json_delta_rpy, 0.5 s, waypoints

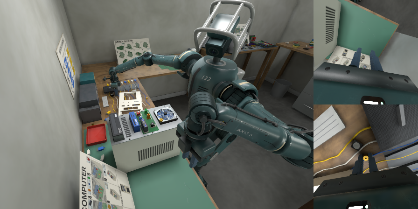R 516 -557 16, 0 0 -100, -27 -96 0, 16. L 400 390 326, 0 0 -100, -14 99 0, 27. Base. Camera 607 616 759, -30 -74 -60, -93 36 2

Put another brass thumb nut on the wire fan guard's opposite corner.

{"right": {"position": {"x": -8.8, "y": 23.9, "z": 72.2}, "rotation": {"roll": -0.1, "pitch": -0.2, "yaw": 4.5}, "grip": 0.07}, "left": {"position": {"x": -0.3, "y": 0.1, "z": 0.1}}, "base": {"forward": 0.1, "left": 0.1, "turn_left": 0.0}}
